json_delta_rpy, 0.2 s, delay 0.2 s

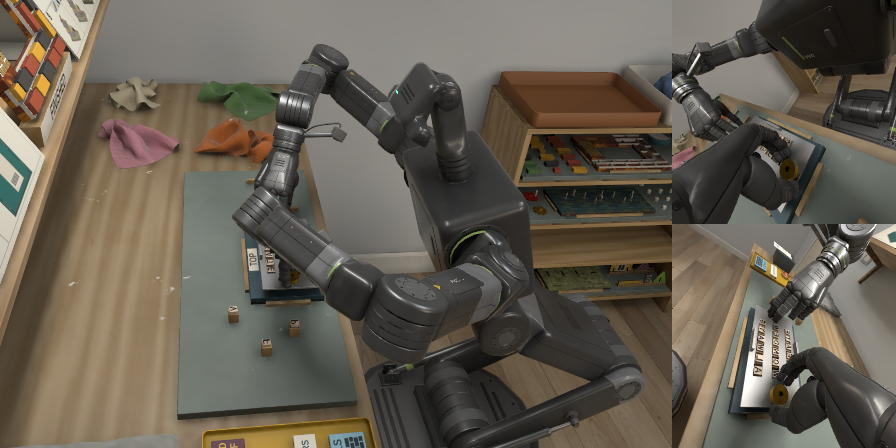R 433 -98 71, 0 -1 -100, 43 90 -1, 34, tips 15 22 124, 24 71 125, 7 72 125, -10 41 65, -21 40 59. L 436 89 70, 0 0 -100, 52 85 0, 34, tips 15 -22 124, 24 -71 125, 6 -71 125, -10 -40 66, -21 -40 59. Base. Camera 592 1049 894, -19 -79 -58, -98 18 8

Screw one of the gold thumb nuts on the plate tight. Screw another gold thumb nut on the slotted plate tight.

{"right": {"position": {"x": -0.1, "y": 0.3, "z": 0.1}, "rotation": {"roll": 0.4, "pitch": 0.2, "yaw": 20.2}}, "left": {"position": {"x": -0.5, "y": 0.1, "z": 0.2}, "rotation": {"roll": -0.3, "pitch": 0.0, "yaw": 19.6}}}
